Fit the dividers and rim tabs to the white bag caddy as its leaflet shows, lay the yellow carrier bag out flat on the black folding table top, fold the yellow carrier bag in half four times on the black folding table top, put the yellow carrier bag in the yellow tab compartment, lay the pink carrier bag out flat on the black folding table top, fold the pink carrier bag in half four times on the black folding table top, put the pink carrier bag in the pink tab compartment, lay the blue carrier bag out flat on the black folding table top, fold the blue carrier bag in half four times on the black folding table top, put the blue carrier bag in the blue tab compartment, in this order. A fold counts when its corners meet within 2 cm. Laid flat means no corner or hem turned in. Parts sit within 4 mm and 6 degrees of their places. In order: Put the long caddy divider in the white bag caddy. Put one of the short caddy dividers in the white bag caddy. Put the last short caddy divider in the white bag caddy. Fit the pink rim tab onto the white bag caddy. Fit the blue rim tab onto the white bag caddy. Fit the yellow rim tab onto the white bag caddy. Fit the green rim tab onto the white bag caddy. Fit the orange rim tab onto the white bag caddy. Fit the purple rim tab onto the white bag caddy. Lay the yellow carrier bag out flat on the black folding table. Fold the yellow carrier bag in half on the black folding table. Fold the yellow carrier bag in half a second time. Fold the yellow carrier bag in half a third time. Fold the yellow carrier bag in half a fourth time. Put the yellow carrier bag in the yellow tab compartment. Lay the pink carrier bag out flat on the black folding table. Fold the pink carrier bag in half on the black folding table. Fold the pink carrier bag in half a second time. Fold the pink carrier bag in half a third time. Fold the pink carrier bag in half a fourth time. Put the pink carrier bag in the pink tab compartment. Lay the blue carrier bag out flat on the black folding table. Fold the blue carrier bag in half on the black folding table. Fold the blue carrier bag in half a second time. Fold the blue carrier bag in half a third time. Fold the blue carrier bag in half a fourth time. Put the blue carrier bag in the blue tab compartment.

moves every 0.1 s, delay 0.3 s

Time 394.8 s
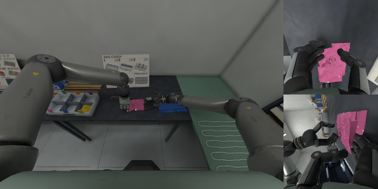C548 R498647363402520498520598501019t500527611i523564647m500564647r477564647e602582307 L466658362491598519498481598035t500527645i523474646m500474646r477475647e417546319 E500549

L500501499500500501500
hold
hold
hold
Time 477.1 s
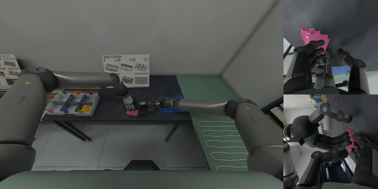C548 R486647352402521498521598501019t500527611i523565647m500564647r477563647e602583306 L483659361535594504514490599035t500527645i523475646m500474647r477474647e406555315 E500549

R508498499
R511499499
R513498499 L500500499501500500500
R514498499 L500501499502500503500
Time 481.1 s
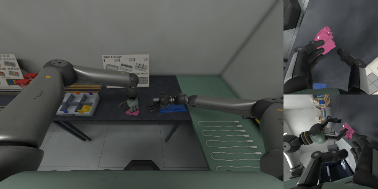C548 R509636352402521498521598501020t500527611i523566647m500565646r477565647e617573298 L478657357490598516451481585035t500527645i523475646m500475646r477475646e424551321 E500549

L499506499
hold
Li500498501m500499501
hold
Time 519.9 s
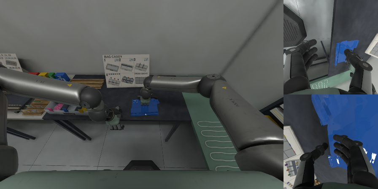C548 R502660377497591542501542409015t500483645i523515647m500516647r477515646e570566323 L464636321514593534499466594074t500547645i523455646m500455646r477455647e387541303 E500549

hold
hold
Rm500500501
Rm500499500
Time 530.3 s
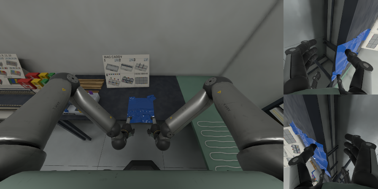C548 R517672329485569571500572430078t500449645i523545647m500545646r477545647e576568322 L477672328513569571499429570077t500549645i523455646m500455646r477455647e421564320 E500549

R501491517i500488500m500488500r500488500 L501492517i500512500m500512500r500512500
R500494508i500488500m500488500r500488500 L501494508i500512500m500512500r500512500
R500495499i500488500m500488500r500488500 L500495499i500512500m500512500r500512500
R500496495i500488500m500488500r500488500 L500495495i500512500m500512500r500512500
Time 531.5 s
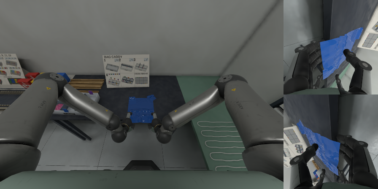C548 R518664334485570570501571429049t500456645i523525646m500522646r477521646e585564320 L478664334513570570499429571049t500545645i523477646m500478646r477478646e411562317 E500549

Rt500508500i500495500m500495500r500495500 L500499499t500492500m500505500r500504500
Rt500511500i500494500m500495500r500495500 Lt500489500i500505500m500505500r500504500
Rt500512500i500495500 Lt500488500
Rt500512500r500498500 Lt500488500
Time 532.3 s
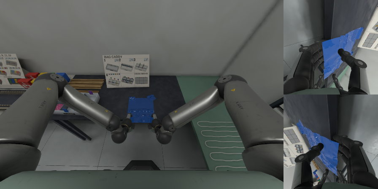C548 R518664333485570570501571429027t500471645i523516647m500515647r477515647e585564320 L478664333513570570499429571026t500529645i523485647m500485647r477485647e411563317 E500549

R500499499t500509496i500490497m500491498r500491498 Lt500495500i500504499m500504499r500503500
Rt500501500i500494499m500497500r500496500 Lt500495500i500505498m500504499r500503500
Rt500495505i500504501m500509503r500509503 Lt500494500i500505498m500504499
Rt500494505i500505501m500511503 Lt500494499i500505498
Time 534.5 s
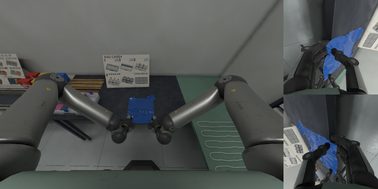C548 R518664333485570570500570429000t500490645i523509645m500506646r477510647e585565320 L478664333513570570499430571000t500510645i523489646m500493646r477490647e411563317 E500549

R496477508495500500500 L503478507495500500500e467514485
R498469514493500500500i500503502m500500499 L502469513493500500500i500500499e471511486
R499466518492500500500i500502502e513503493 L501465517492500500500m500502499
R500468521494500500500i500504502e506490499 L499468520493500500500
R500470525496500499500e503483503 L500470525495500500500
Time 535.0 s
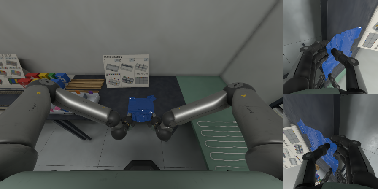C548 R517658335485574566500566425000t500490645i523509645m500506646r477510647e594570316 L479658334513574566499434575000t500509645i523487647m500493646r477490647e403567313 E500549

R500473526496500499500e502480503 L501473527496500501500i500500501
R500476527496500500500i500499500e503481501 L500475527497500501500
R500475529497500500500e503481502 L501475529497500500500
R501476528497500500500e501483501 L500476528497500500500
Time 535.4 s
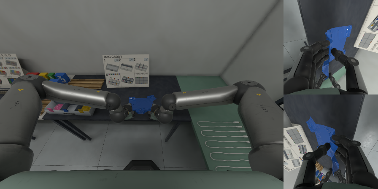C548 R517646343485579559501560420000t500491644i523512647m500507646r477510647e598567314 L479646342514580559499441580000t500510645i523489646m500493646r477490647e399560311 E500549

R500475529497501500500 L500475529497500500500
R500476529497501500500 L500476529497499500500
R500476529498500500500 L500476529
R501477529 L500477529499500500500
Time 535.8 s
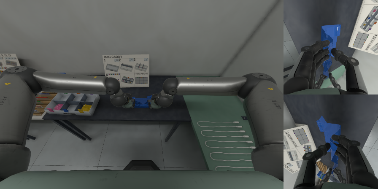C548 R517635357486583554501555416000t500491644i523511647m500508646r477510647e599558315 L479635357513583554500445584000t500510645i523489647m500493646r477490647e398552312 E500549

R501477529499500500500 L501477529499500500500
R500477530 L501477529499500500500
R500477529499500500500 L500477529499500500500
R500477529 L500477529499500500500
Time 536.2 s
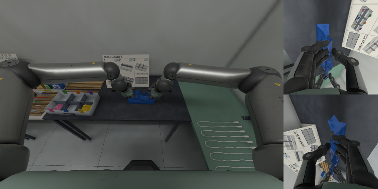C548 R517626368486584552501553415000t500491644i523511647m500508646r477510647e598553316 L479626368513584552499448585000t500510645i523489647m500493646r477490647e400547312 E500549

R500476529 L500477529
R500478529499500500500 L500477529499500500500
R501478530 L500478530
R500479530e485487504 L500479530
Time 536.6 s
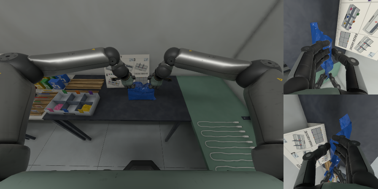C548 R516615383486585550501551414000t500491644i523511647m500508646r477510647e594548317 L479615383513586550499450586000t500510645i523489647m500493646r477490647e403542314 E500549

R500479530 L501479529
R501478530 L501478529
R501476528 L500476528
R500474524 L500474525
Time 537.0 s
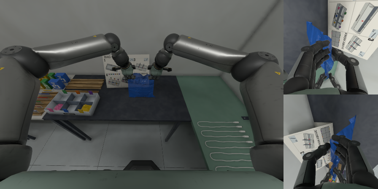C548 R516606397485586549501550413000t500491644i523511647m500508646r477510647e588542319 L478606396513586549499451587000t500510645i523489647m500493646r477490647e409538316 E500549

R500469519 L500470519
R500468512 L500468513
R500470508 L500470508
R500478504 L500478504
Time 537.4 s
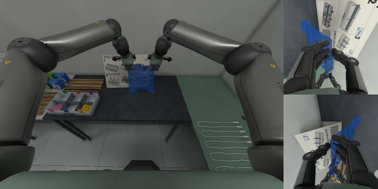C548 R516596409486586549501550413000t500491644i523511647m500508646r477510647e579537321 L478596409513586549499451587000t500510645i523489647m500493646r477490647e418533317 E500549

R500488502 L500489501
R500496500
hold
hold
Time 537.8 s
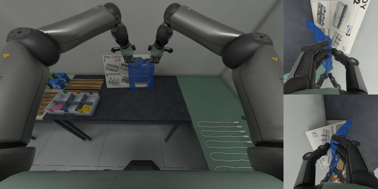C548 R516585413485586549501550413000t500491644i523511647m500508646r477510647e573530321 L478585412513586549499450587000t500510645i523489647m500493646r477490647e424528318 E500549

hold
hold
R500499497
hold
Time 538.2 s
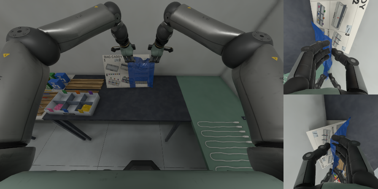C548 R516584413486586549501550413000t500491644i523511647m500508646r477510647e573530321 L478585413513586549499450587000t500510645i523489647m500493646r477490647e425527317 E500549

hold
hold
hold
hold
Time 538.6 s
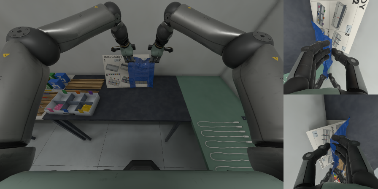C548 R516584413486586549501550413000t500491644i523511647m500508646r477510647e573530321 L478585413513586549499450587000t500510645i523489647m500493646r477490647e425527318 E500549

hold
hold
hold
hold
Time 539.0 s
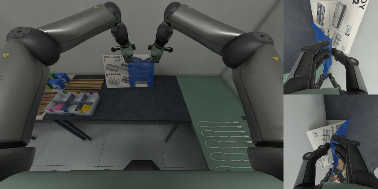C548 R516584413486586549501550413000t500491644i523511647m500508646r477510647e573530321 L478585413513586549499450587000t500510645i523489647m500493646r477490647e425527318 E500549

hold
hold
hold
hold
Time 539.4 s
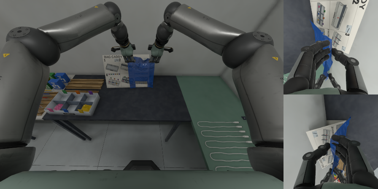C548 R516584413486586549501550413000t500491644i523511647m500508646r477510647e573530321 L478585413513586549499450587000t500510645i523489647m500493646r477490647e425527318 E500549

hold
hold
hold
hold
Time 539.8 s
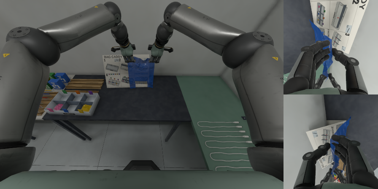C548 R516584413486586549501550413000t500491644i523511647m500508646r477510647e573530321 L478585413513586549499450587000t500510645i523489647m500493646r477490647e425527318 E500549

hold
hold
hold
hold
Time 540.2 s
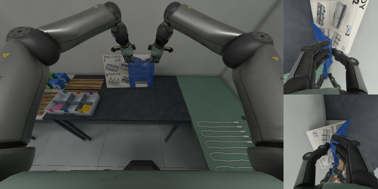C548 R516584413486586549501550413000t500491644i523511647m500508646r477510647e573530321 L478585413513586549499450587000t500510645i523489647m500493646r477490647e425527318 E500549

hold
hold
hold
hold
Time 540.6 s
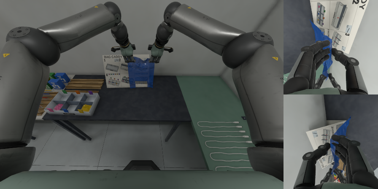C548 R516584413486586549501550413000t500491644i523511647m500508646r477510647e573530321 L478585413513586549499450587000t500510645i523489647m500493646r477490647e425527318 E500549

hold
hold
hold
hold
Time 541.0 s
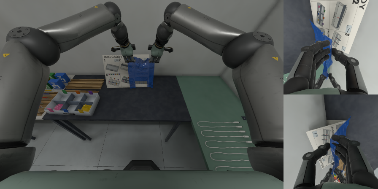C548 R516584413486586549501550413000t500491644i523511647m500508646r477510647e573530321 L478585413513586549499450587000t500510645i523489647m500493646r477490647e425527318 E500549

hold
hold
hold
hold
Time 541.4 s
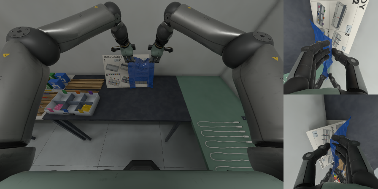C548 R516584413486586549501550413000t500491644i523511647m500508646r477510647e573530321 L478585413513586549499450587000t500510645i523489647m500493646r477490647e425527318 E500549

hold
hold
hold
hold
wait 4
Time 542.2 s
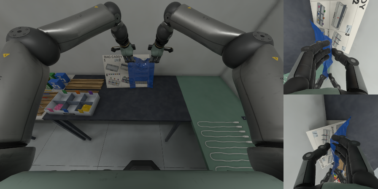C548 R516584413486586549501550413000t500491644i523511647m500508646r477510647e573530321 L478585413513586549499450587000t500510645i523489647m500493646r477490647e425527318 E500549

R500508492 L499507492
R500517484 L499516485
R500524479 L499524479
R500527476 L500527475e481513498
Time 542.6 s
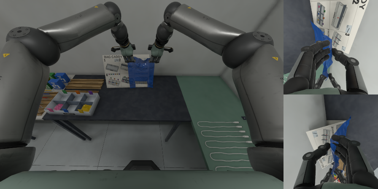C548 R516585412486586550501550414000t500491644i523511647m500508646r477510647e573530321 L478585412513586550499450587000t500510645i523489647m500493646r477490647e425527318 E500549

R500529473 L500529473e481513497
R500528472 L500527472
R500528471 L500528471
R500528471 L500528472
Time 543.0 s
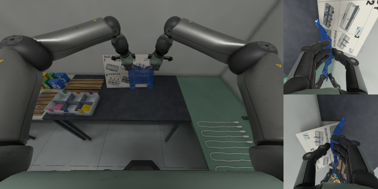C548 R516596403486586550501550414000t500491644i523511647m500508646r477510647e581535320 L478596403513586550499450587000t500510645i523489647m500493646r477490647e416531317 E500549

R499527472501500500500 L499528472501500500500
R500527472 L500527472502500500500
R500528471502500500500e512515495 L500527472502500500500
R499528471503500500500e510514496 L500527471502500500500
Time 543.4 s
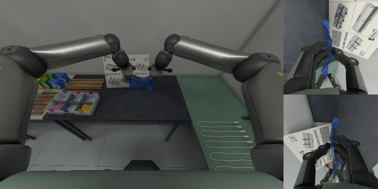C548 R517608391486585550501551414000t500491644i523511647m500508646r477510647e589543319 L479609391513586550499450586000t500510645i523489647m500493646r477490647e408538315 E500549

R500528471503500500500e510514497 L500528471503500500500
R499528471e508517497 L500528471503500499500
R500527471502500500500e508517497 L499528471502500500500
R499526472503500500500 L499527472503500500500
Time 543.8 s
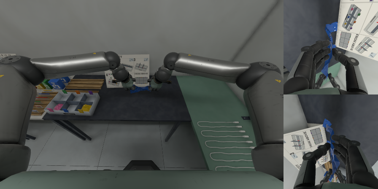C548 R517621379486583553501554416000t500491644i523511647m500508646r477510647e595549317 L479621379513584553499447585000t500510645i523489647m500493646r477490647e403544313 E500549

R500528471503500500500 L500528471503501500500
R500527472503499500500 L501526472503500500500
R500528470504499500500 L500528471504500500500
R500527471505500500500 L500528471505500500500e497520497
